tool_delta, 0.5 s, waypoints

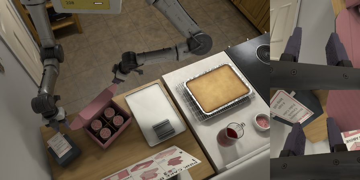R -351 1051 375, 23 95 -23, 95 -17 26, 40. L -100 1051 647, -42 91 5, -13 0 -99, 45. Base. Camera 1242, 0 88 48, 100 0 0

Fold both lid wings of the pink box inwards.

R476522516500500500501 L528527492500500501501 B500500500
